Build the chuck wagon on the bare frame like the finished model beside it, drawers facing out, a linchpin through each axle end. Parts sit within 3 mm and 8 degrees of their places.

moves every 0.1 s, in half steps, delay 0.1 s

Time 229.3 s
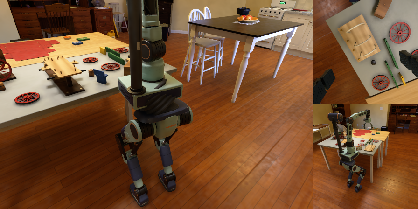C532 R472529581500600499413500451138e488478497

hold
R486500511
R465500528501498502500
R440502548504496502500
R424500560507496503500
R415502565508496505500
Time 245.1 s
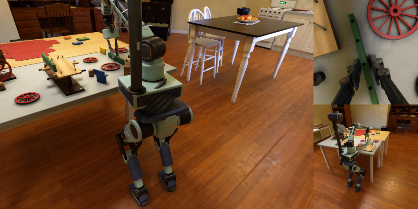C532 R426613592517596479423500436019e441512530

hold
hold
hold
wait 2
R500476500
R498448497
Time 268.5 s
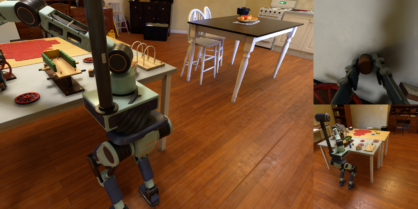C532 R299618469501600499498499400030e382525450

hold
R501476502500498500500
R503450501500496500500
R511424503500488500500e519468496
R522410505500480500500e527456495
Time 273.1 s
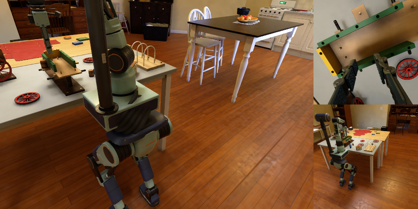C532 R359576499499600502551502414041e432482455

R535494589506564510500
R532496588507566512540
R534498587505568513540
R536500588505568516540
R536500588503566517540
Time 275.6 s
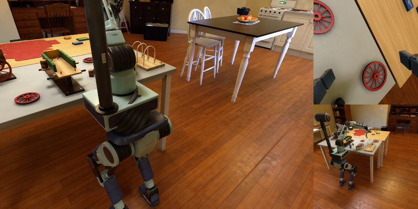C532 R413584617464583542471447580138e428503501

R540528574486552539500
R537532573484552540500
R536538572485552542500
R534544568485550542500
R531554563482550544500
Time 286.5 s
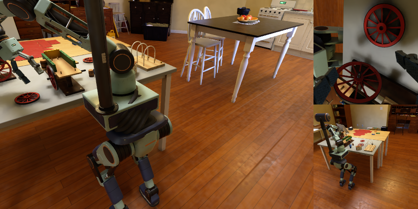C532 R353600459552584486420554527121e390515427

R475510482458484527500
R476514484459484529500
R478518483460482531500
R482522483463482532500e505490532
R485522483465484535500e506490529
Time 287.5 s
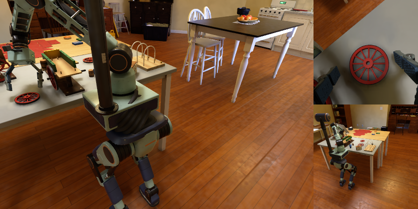C532 R345610451516579441403503477121e393508447

R500502500
hold
hold
R502522492
R504544484
R504546484
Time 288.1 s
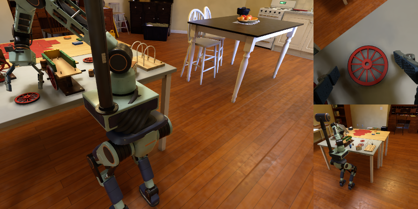C532 R345612450515578440403501476121e393508448

R503532489
R501516495
hold
hold
R501500502500500500470
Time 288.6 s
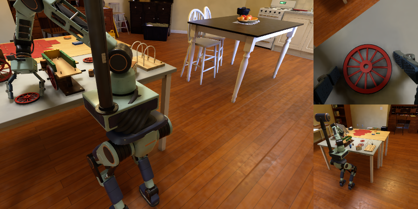C532 R345619447515578440403501476121e391511448

hold
hold
hold
hold
hold
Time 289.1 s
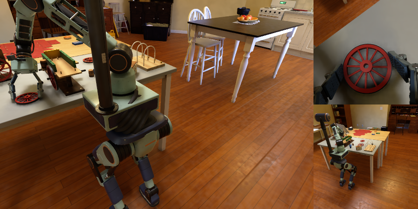C532 R346619448515578440403501476101e391511448

hold
hold
R498478501503502498500
R497456507508504493500e515484482
R494452517519508484500
R489460525528514474500
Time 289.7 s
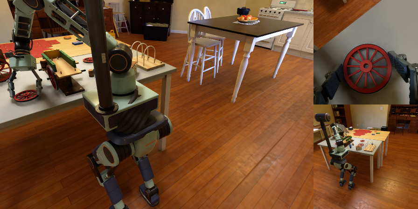C532 R345615448516580442403503478101e392509446

R487470533535518469500
R485480537538518470500
R484486540540518474500
R484488540541520475500
R483490541543520479500
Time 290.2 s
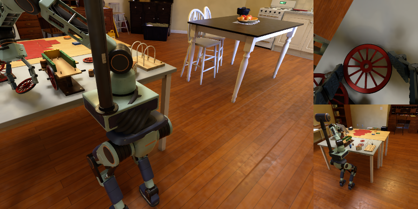C532 R342607457531589466405532499101e390512438

R483492541543520481500
R484494543544520483500e471548475
R484496543545520485500
R483498541546520487500
R482496544547518488500
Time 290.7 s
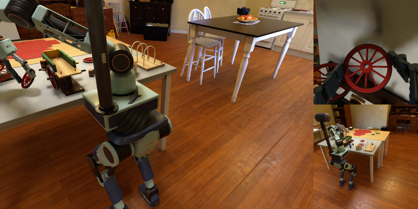C532 R337605469543590497415542533101e383524432

R482498544547518493500
R483500541546518495500
R484500543547518497500
R485504544548516499500
R487506545549514501500
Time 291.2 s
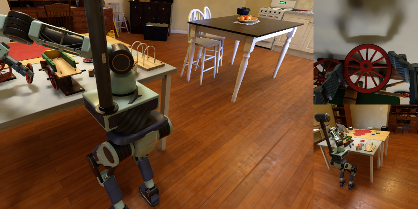C532 R332604480551583524426528561101e377538430

R492506545550514502500
R499508540547512504500
R506510536541508506500
R508510525531506505500
R508508514521504504500
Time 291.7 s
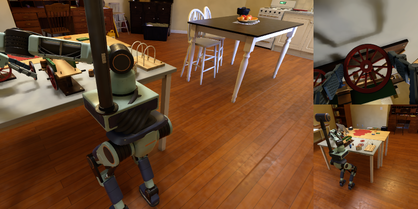C532 R331606493554565553435491576101e375550426

hold
hold
R500500500
hold
hold
R505500504
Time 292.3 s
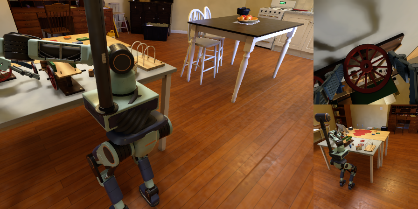C532 R332607494554561558437483576101e375553423

R510500508
R516500511
R519500516
R523500519
R523500519
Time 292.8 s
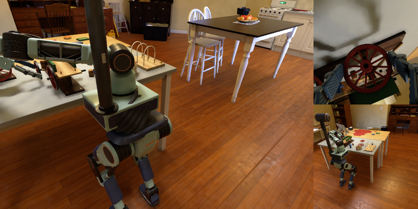C532 R335607497554561558437483576101e376551421

R520500518e509498483
R518500515e504500488
R510500508
hold
hold
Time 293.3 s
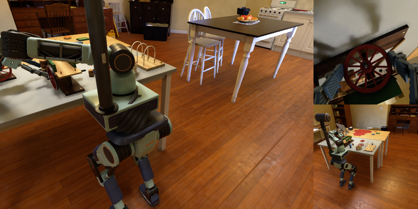C532 R340607501554561558437483576101e377549418

R500500500500500500514
hold
hold
hold
R492496491
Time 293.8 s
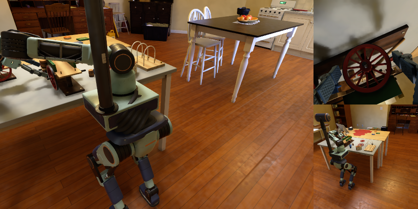C532 R340607501554561558437483576115e377549418

R479486477
R471468471
R470446474
R482426485498498501500
R499412498497498502500
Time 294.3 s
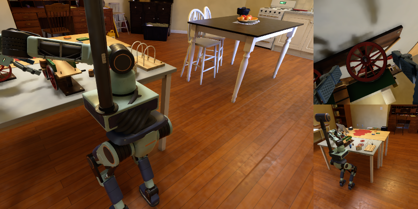C532 R335602496554561558437483576115e377548421

R519406512494498501500
R538410528491496501500
R554424547489494502460
R564438560488494503460e534432494
R568456566488494503460
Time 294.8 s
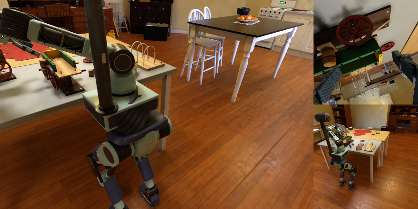C532 R341577501550566556434488574115e383531421

R572470569490494503460
R577480573490492503460
R578486575489492502460
R578494575488492503460
R578498572489492504470
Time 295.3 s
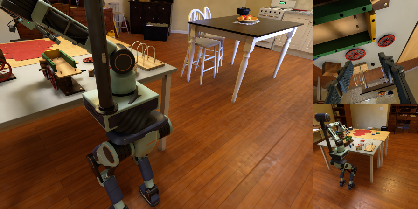C532 R359569519545573552430493571061e392514423

R583500572490492503500
R582500570490492503500
R584500571489492504500
R581500565489492504500
R583500564490492503500e531468547
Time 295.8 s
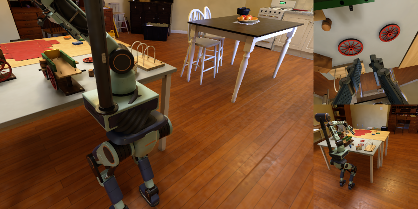C532 R381569539539580546425498566024e401501434

R585500563490492503500e532470549
R589500563489492504500e539470553
R591500562489490504500
R590500560490490503500
R591500558490492503500
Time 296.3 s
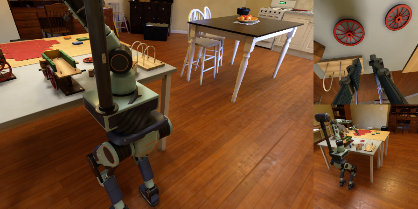C532 R407569558531587539419503559024e411492449

R592500557490492506500
R591500555490490506500
R595498553491490505500
R593500549491490505500
R594500548491490505500
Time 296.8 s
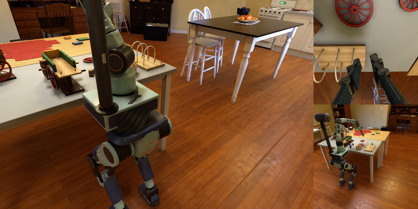C532 R432569574524592532414504551024e423488466

R595502546491490505500
R596508543491492505500
R601514544491492505500
R597522542491490505500
R595530538493490504500e533526571
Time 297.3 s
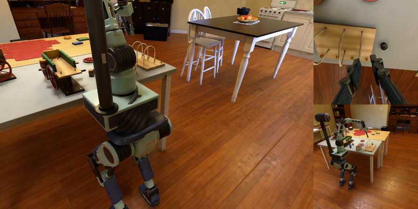C532 R458571587516596525410504543024e433490484

R591544534493490504500e534530568
R586558530491490505500e541536569
R571572525492490507500e540538562
R556586520494490506500
R536588513493492504500
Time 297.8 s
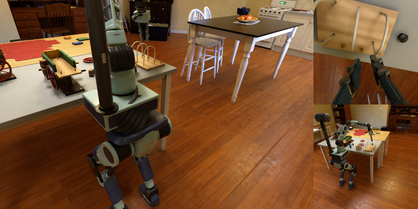C532 R481584596508598517406502534024e443500504

R515576510495494503500
R503558505498494504500
R501540502
R500524500498498501500
hold
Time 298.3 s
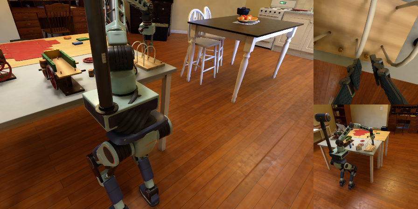C532 R487603598503599513404500528024e448508513

hold
hold
hold
R501524502
R502546503
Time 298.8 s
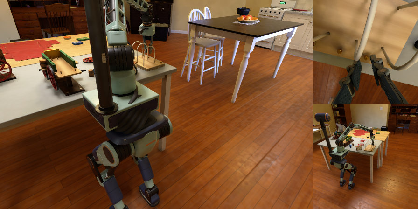C532 R486604598503599513404500528024e448508514

R502546503
R501532502
R500516500
hold
hold
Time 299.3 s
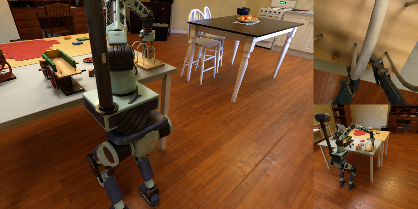C532 R487614599503599512404500528024e449512516

R498498501502500499476
hold
R500500500500500500500
hold
hold
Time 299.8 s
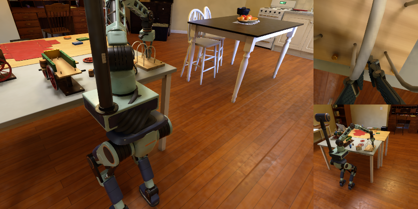C532 R486614599504599513404500528011e448511516

hold
hold
hold
R500478500
R500450500
R498420497
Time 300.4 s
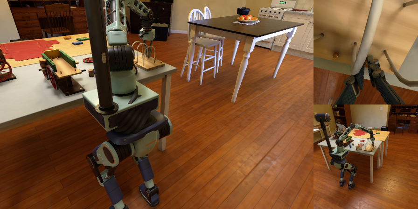C532 R486612599504599513404500528010e449511516

R492402495500502500500
R483398491500504500500e490472471
R476400487500504500500
R462400479498506501500
R454404474498508501500
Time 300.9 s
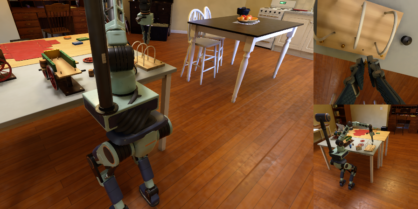C532 R483587597504599514405500530010e447502507

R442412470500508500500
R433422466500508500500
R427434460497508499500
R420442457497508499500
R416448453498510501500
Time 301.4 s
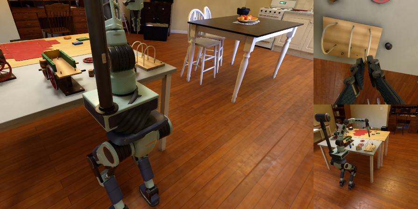C532 R465562587506599513407500538010e442493494

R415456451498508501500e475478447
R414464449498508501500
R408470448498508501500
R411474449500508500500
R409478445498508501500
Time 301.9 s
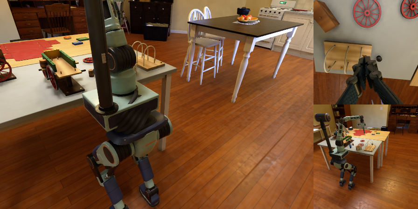C532 R441551573507599512411500545000e436486478

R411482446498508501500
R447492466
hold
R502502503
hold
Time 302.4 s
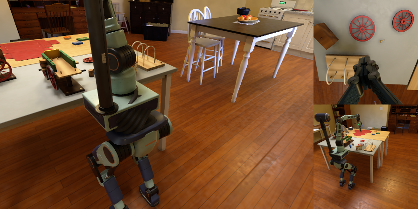C532 R427548564507599512413500549000e436483469

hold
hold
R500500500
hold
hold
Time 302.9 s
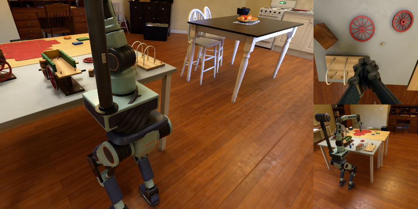C532 R426548564507599512413500549000e435484469

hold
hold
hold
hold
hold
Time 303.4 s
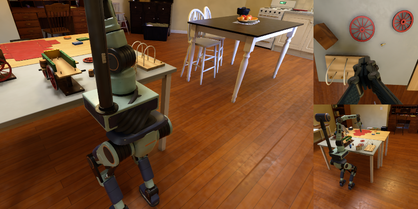C532 R426548564507599512413500549000e435484469

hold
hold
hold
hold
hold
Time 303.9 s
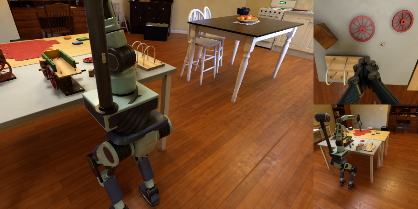C532 R426548564507599512413500549000e435484469

hold
hold
hold
R499500526502484503500
R498502555502466508500
R499518573503454510500
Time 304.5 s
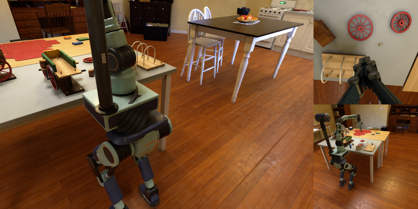C532 R426548568504599513409498541000e435484471

R497536576507444512500
R495560566510438513500
R495578554513436513524
R493588539517438513500
R491592528519438512500
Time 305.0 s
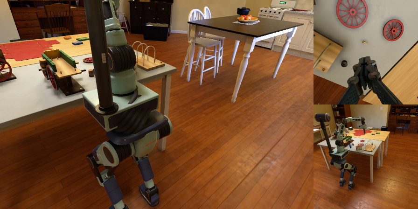C532 R425563585484597517402486487003e437489485

R492594519521440511500
R493596516522440510500
R495598510525440511500
R495600508527440510500e525518538
R496594505530444508500
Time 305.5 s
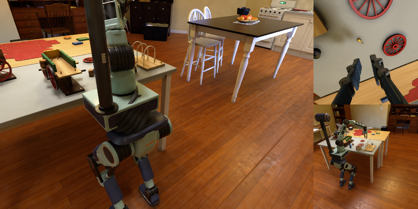C532 R423589590463590520427485434024e444492493

R495590503530448508500
R498568501524462504500
R499548498518474503500
R496522498508486502500
R500506500
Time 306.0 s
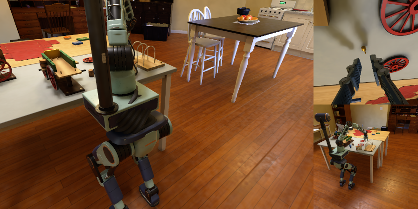C532 R422608591449583523457499410024e451498503

R500502500
hold
R497504499
R492526502500500496500
R485546507499500494500
R485548507
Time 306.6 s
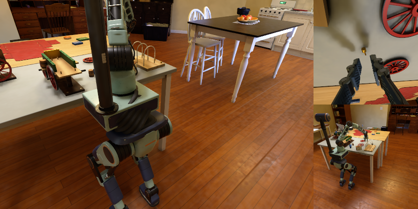C532 R422610591450584523457499410024e451499505

R491534505
R497516502
R498506501
R500500500
hold
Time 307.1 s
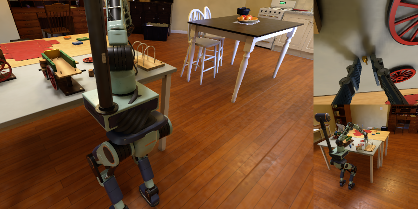C532 R419618592452585522457499410024e450503509

R500498500500500500476
hold
hold
hold
hold
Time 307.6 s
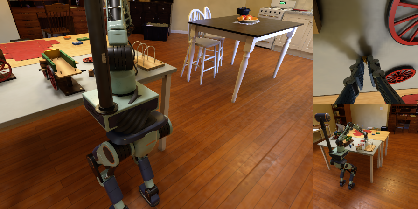C532 R419618592452585522457499410011e450503509

hold
hold
hold
R500476500
R499450498
R493424497502498496500
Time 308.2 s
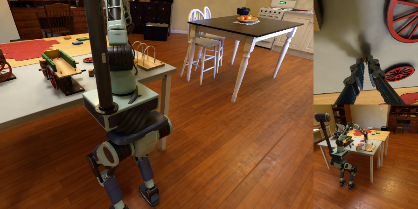C532 R419615592451585522457499410010e450502508

R484410493508496493500
R470406485513492487500
R457410475517488482500
R441422468521484476500
R432434461521484473500
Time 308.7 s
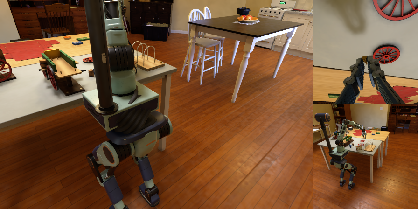C532 R412591588459587529465515407010e446490492

R427446455521484473500
R425456449521482473500e472478426
R420464445520482472500
R418470442519482470500
R421478438518484468500
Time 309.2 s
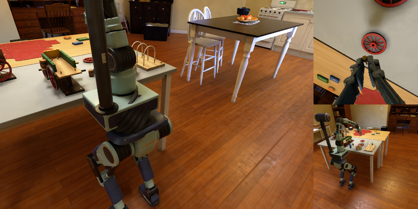C532 R391578574477588542488540409010e439483471

R423482434518484468500
R424486431515482467500
R424490429515482467500
R428494427513484467500
R431494425512484465500
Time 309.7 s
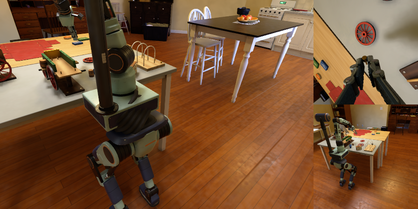C532 R370574555495584554518554418010e431483458

R432498422512484465500e444522461
R434500418509484464500e440526459
R440500415508486463500
R443500413508486463500
R445502412506486464500
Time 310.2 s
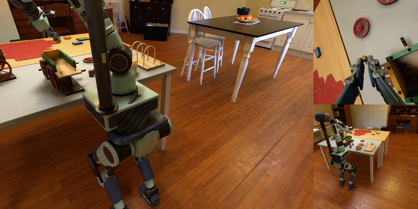C532 R353573532515577563547550428010e416489447

R447502408503488463500
R450502409503488463500
R454504408503488463500
R460516414502490464500
R467532426500492465500
